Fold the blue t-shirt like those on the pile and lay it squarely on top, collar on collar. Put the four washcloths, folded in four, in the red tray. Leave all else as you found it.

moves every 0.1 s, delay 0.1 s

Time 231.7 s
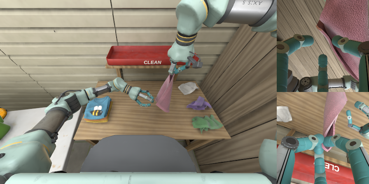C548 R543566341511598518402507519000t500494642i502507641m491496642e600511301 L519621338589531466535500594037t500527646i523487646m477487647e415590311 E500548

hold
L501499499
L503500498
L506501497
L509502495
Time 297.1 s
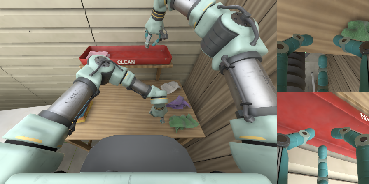C548 R517555399489592537401489497032t500476647i521512647m479512646e560521319 L538645322520598509568480570041t500529646i525486647m475486647e465553323 E500548

L540519493501501499500e533531486
L530513495
L517507497
hold
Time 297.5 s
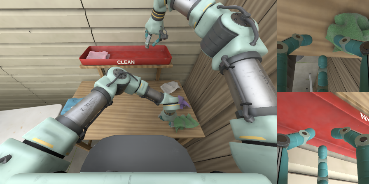C548 R517555399489592537401489497032t500476647i521512647m479512646e559521319 L552652320520598509569480569043t500530646i525485647m475485647e477562318 E500548

hold
hold
hold
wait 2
L499498500
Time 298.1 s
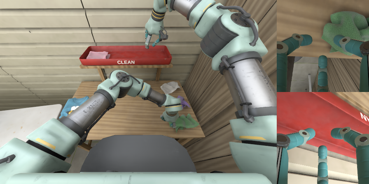C548 R517556399489592537401489497032t500476647i521512647m479512646e560521319 L554653319520597509569479569043t500530646i525485647m475485647e479564317 E500548

hold
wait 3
L500500499
L502502499
L506505498
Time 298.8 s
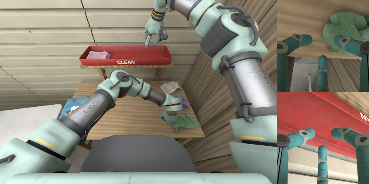C548 R517556399489592537401489497032t500476647i521512647m479512646e560521319 L554653320520597509569479569043t500530646i525485647m475485647e479564317 E500548

L508507498e506516495
L510510498e507522493
L510511499e508523492
L510513499
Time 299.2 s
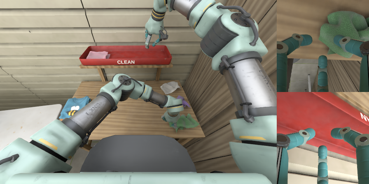C548 R517556399489592537401489497032t500476647i521512647m479512646e560521319 L557656320520597509569479569043t500530646i525485647m475485647e481567316 E500548

L508513499
L506515498
L504515499e504519493
L502515499e502521493
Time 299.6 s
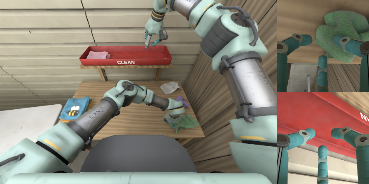C548 R517556399489592537401489497032t500476647i521512647m479512646e560521319 L560661320520597509569479569043t500530646i525485647m475485647e484573313 E500548

L501516499e501522493
L500515499e501518493
L500514499
L500511499
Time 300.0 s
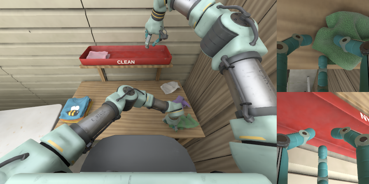C548 R517555399489592537401489497032t500476647i521512647m479512646e559521319 L561666320520597509569479569043t500530646i525485647m475485647e485579311 E500548

L499508499
hold
hold
L499500499
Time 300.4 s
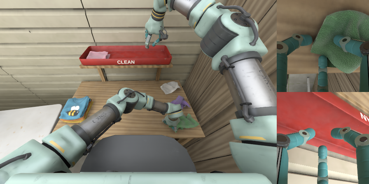C548 R517555399489592537401489497032t500476647i521512647m479512646e559521319 L561669320520597509569479569043t500530646i525485647m475485647e485582310 E500548

hold
Li501500500
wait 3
L499500499
hold
L499501499t500496499i496502499m505503498
Lt500487496i485509494m517510493
L500501499t500479491i474515486m526515485
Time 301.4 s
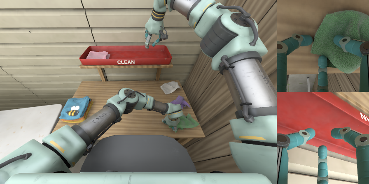C548 R517555399489592537401489497032t500476647i521512647m479512646e560521319 L561670320520597509569479569041t500529646i525486646m475486647e486582310 E500548

Lt500480491i475514486m525515486
Lt500490497i488507495m512507495
L499499499t500516507i518489510m481488510
L499498499t500519508i522486511m477485511
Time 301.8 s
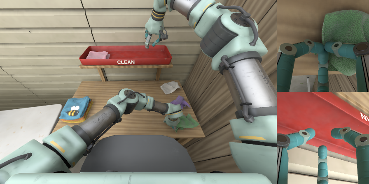C548 R517555399489592537401489497032t500476647i521512647m479512646e559521319 L561670320520597509569479569000t500512640i506497638m495498638e486582309 E500548

Li521487508m478486508
Lt500504501i509495503m490494503
Lt500498499i506496502
L498501499t500497498i504497501
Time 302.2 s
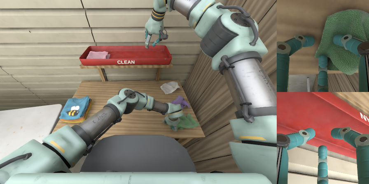C548 R517555399489592537401489497032t500476647i521512647m479512646e559521320 L562670320521597509569479569039t500529648i522488646m475486647e486582309 E500548

Lt500499499i505497501
Lt500499500i502498501m500499500
Lt500496499i495502499m506503498
L498502499t500491497i489506496m513507495
Lt500487495i483509492m518510492
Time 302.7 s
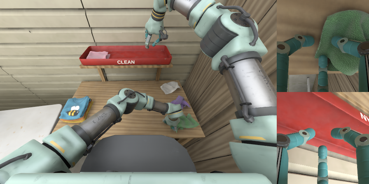C548 R517555399489592537401489497032t500476647i521512647m479512646e559521320 L561670320521597509569479569035t500525646i522488646m476487647e486582309 E500548

Lt500491497i488507495m512507495
Lt500507503i509495504m492495504
L499499499
L499498499i512493505
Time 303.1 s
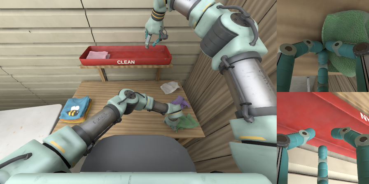C548 R517555399489592537401489497032t500476647i521512647m479512646e559521319 L561671320520597509569479569010t500515643i510494642m489494642e486583309 E500548

Lt500504501i507496502m493496502
Li506496502m494496502
Li506496502
Li506496502m495496502
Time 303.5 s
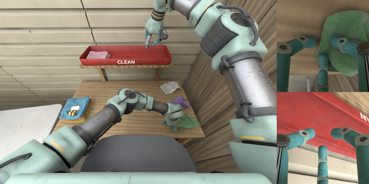C548 R517555399489592537401489497032t500476647i521512647m479512646e559521320 L561670320521597509569479569030t500525646i519489645m480489646e486582309 E500548

R499499497 Lt500501500i507496503m495496502
R500499493500498499500 Li508496503m495496502
R501498489500497497500 L498500498t500502500i508495503m495496502
R503497482499494495500 L498499498i509495503
R505496476499492494500 L498499499i510494503m495496502
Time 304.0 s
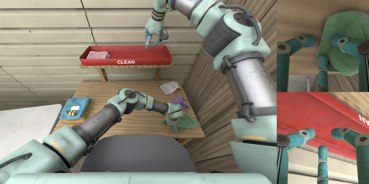C548 R517555397489592537401490495032t500476647i521512647m479512646e561521319 L562670320521597509569479569035t500526646i521488646m477487647e486582309 E500548

R506496470498490492500 L498498499m496496501
R507496466498489491500 L498498499t500502500i509494502
R507496464498488491500 L498498499
R507496464498488491500 L498497499i507495501m498498500
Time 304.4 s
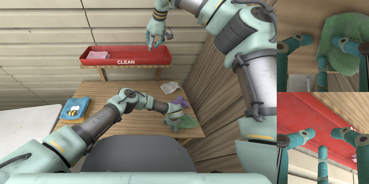C548 R520554388493594534401499484032t500476647i521512647m479512646e567518317 L561669320520597509569479569043t500527646i526485647m473484648e486582310 E500548

R507496466497489491500 L498497499
R506496469498490492500 L498497499i504497501m500500499
R504496475498492493500 L498497499t500499500i499500500m503503499
R503497481499494495500 L498497499t500496499i491505497m509506497
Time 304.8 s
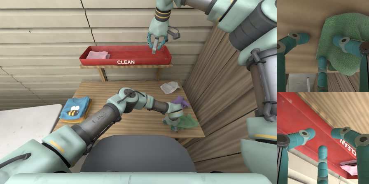C548 R522554378498595532404507472032t500476647i521512647m479512646e574515314 L561669320520597509569479569048t500528646i531482648m472483647e485581310 E500548

L499497499t500491497i485509494m514509495
R500499494 Lt500489496i483510493m515509494
R499499497 Lt500504501i502499501m496498501
Lm491495504
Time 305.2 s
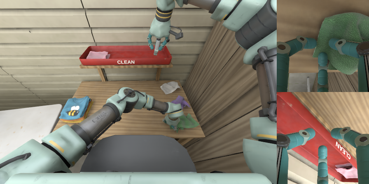C548 R523553375500595531406510468032t500476647i521512647m479512646e576513313 L561668320520597509569479569019t500519643i516491642m486492642e485581310 E500548

Lt500509503i509495504
hold
Lm498499500
hold
R497498499
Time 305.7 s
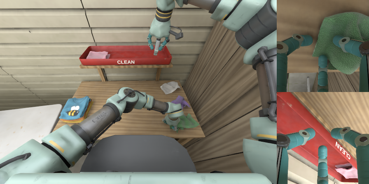C548 R523553375500595531406510468032t500476647i521512647m479512646e576513313 L561668320520597509569479569040t500528646i525486646m476486647e485581310 E500548

hold
hold
hold
hold
hold
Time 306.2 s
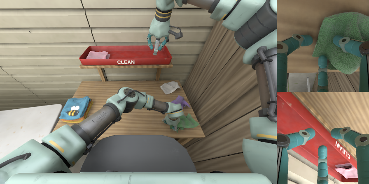C548 R523553375500595531406510468032t500476647i521512647m479512646e576513313 L561668320520597509569479569041t500529646i525486646m475486646e485581310 E500548

R499501499 L499498499
R498506499e497509502 Le499503502
R498511499e497515502 L499497499e498504504
R498517498e497521502 Le497506506
R499519498e497524501 Le497507507
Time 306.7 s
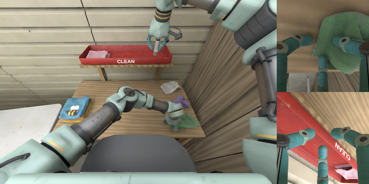C548 R522554375500595531406510468032t500476647i521512647m479512646e576512313 L561666320520597509569479569041t500529646i525486646m475486646e485579311 E500548

R499522498e497525501 Le497507507
R499522499e497526501 L499498499e497508507
R499521499e497524501 Le497508506
R499518499e497522502 Le498507505
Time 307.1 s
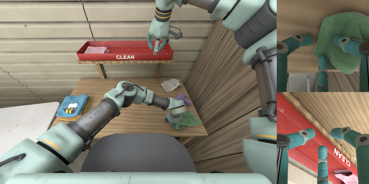C548 R523553375500595531406510468032t500476647i521512647m479512646e576512313 L561658320520597509569479569041t500529646i525486646m475486646e484573313 E500548

R499514498e498517502 L499499499
R499509498e498512502
hold
hold
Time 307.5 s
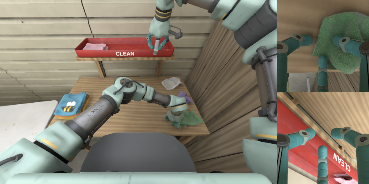C548 R523553375500595531406510468032t500476647i521512647m479512646e576513313 L561653320520597509569479569041t500529646i525486646m475486646e483570314 E500548

hold
hold
L497499499
L495499499 B500497500
L492499499 B500494500
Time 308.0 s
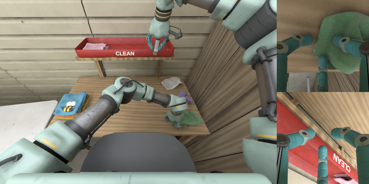C548 R523553375500595531406510468032t500476647i521512647m479512646e576513313 L561653320520597509569479569041t500529646i525486646m475486646e483570314 E500548

L490499499 B500491500
L487499498 B500488500
L484499499 B500486500
L482499499 B500486500
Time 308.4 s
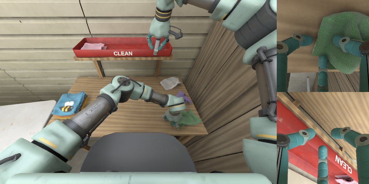C548 R523553375500595531406510468032t500476647i521512647m479512646e575513313 L558653320521597509569479569041t500529646i525486646m475486646e480570316 E500548

L481499499 B500486500
L480499499 B500486500
L482499499 B500488500
L485499499 B500491500
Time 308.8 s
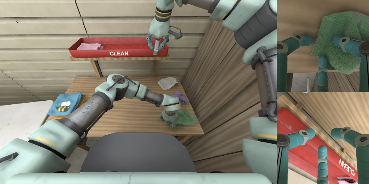C548 R523553375500595531406510468032t500476647i521512647m479512646e575513313 L552653320521597509569479569041t500529646i525486646m475486646e475569318 E500548

L489498499 B500494500
L492498499 B500497500
hold
hold
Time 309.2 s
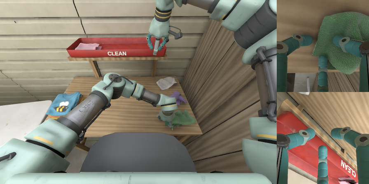C548 R522553375500595531406510468032t500476647i521512647m479512646e575513313 L549653320521597509569479569041t500529646i525486646m475486646e471568319 E500548

hold
hold
L501498499499499501500
L501498499499499502500
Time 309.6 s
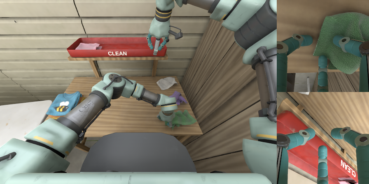C548 R523553375500595531406510468032t500476647i521512647m479512646e576513313 L549653320520597509569479569041t500529646i525486646m475486646e472568319 E500548

L502497499497498504500
L504497500496497505500
L505497500495496506500
L505497500495496507500
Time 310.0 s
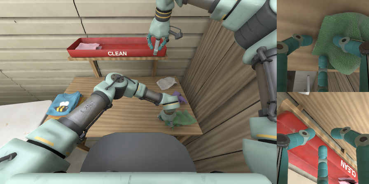C548 R523553375500595531406510468032t500476647i521512647m479512646e576513313 L550653320516599506568484572041t500529646i525486646m475486646e474568319 E500548

L504498500494496508500
L503498499494496508500
L502500499495497506500
L500502498
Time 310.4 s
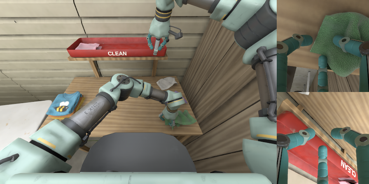C548 R523553375500595531406510468032t500476647i521512647m479512646e576513313 L551653320507600500566495575041t500529646i525486646m475486646e480567316 E500548

L499504499
L499504499
L499503499
hold
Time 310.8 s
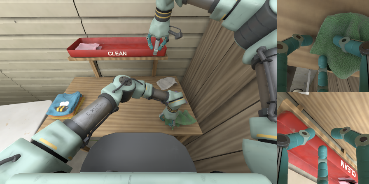C548 R523553375500595531406510468032t500476647i521512647m479512646e576513313 L551654320505600499565498576041t500528646i525486646m475486646e483568315 E500548

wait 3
L499500499
L499501499
hold
hold
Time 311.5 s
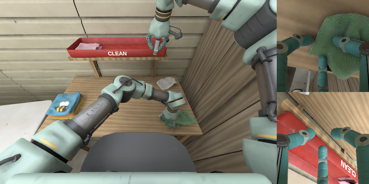C548 R523553375500595531406510468032t500476647i521512647m479512646e576513313 L551654320505600499565497576041t500528646i525486646m475486646e483569315 E500548

L499501499t500501501
Lt500498500i497502500m503501500
Lt500492498i489506496m511506496
L499501498t500482493i478513489m523513489
L499501498t500478490i473516484m527516484
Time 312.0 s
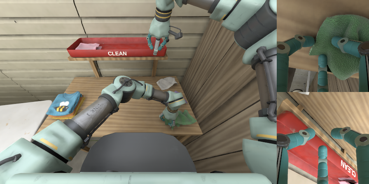C548 R523553375500595531406510468032t500476647i521512647m479512646e576513313 L551655321506600499565497576029t500524645i519489645m481489645e483569315 E500548

L499501498t500486494i484509492m516509492
Lt500498500i496501500m503501500
L499500499t500501502i500499502m500499502
L499501499t500502502i502498503m498498503
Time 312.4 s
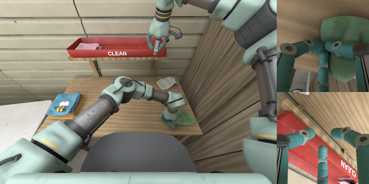C548 R523553375500595531406510468032t500476647i521512647m479512646e576513313 L551656320505600499565498576004t500513642i508497640m492497640e483570315 E500548

L499502499t500502502i503497503m498497503
L499502499t500502502i503497503m497497503
L499502499t500503503i503498503m497497503
Lt500504503i503498502m496497503
Lt500505503m496497503
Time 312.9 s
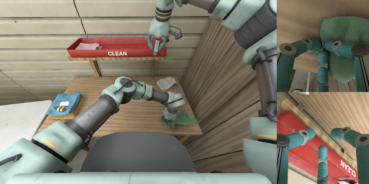C548 R523553375500595531406510468032t500476647i521512647m479512646e576513313 L551656321505600499565497576008t500512643i512493644m490495643e483570315 E500548

R499499499 L499501499t500506503i503498502m495497503
Lt500508503i505497502m492495503
Lt500510503i506496502m491494503
Lt500510503i507496502m491494503
Lt500510503i507496502m491494504
Lt500506503i504498502m494495503
Lt500499500i495503498m503500499
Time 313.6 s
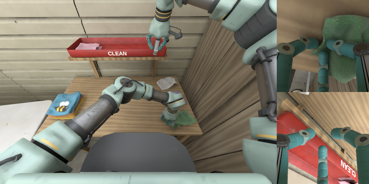C548 R523553375500595531406510468032t500476647i521512647m479512646e576513313 L551656321505600499565497576017t500517644i516491645m486493644e483570315 E500548

Lt500491496i485508492m513506494
L499501499t500484492i477513486m521511488
Lt500483491i478513485m521512486
L498500499t500478486i473515477m527515477
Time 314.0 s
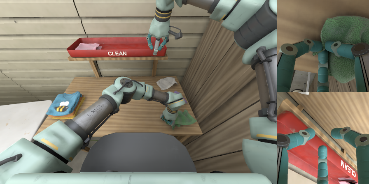C548 R523553375500595531406510468032t500476647i521512647m479512646e576513313 L551656320505600499565497576003t500511642i508496641m492496641e483570314 E500548

L498501499m526514478
Lt500480488i475515479m525513480
Lt500482489i476515481m524511482
Li477514482m523511483
L499501499t500483490i478514482m522510483
Lt500484491i479513484m521510485
Lt500481488i476515480m524511481
Lt500478485i472517475m528514476
Lt500477484i471518473m529514474
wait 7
L497495499500499499500
L493490499500499498500
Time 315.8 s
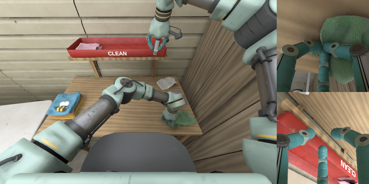C548 R523553375500595531406510468032t500476647i521512647m479512646e576513313 L551656321505600499565497576000t500509642i506495642m493498641e483570314 E500548

L489482500500498496500
L484476501500497495500
L477474503500495494500
L471476504499493493500
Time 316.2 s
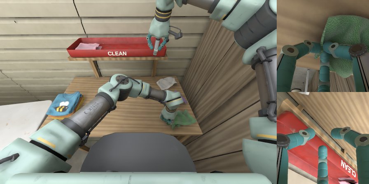C548 R523553375500595531406510468032t500476647i521512647m479512646e576513313 L549652321509600499563495577000t500508642i506494641m493501641e478567317 E500548

L464479506499492493500
L460482508499492493500
L455485509499491494500
L453488510498491494500
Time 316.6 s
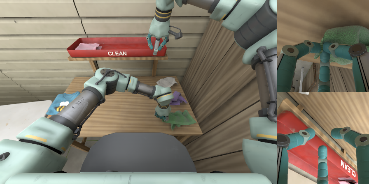C548 R523553375500595531406510468032t500476647i521512647m479512646e576513313 L539645323516599499556491582000t500508642i505494641m493501641e463564322 E500548

L453491510498491495500
L453495510498492495500
L454497510499492497500
L455498510499493498500
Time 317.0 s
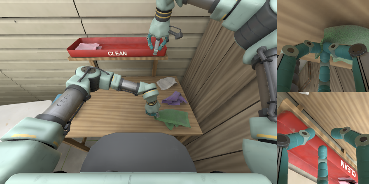C548 R523553375500595531406510468032t500476647i521512647m479512646e576513313 L525642326522597499547490587000t500508642i505494641m493501641e445563324 E500548

L456498510498493499500
L456499510498493499500
L456499510498492500500
L456499510498492500500
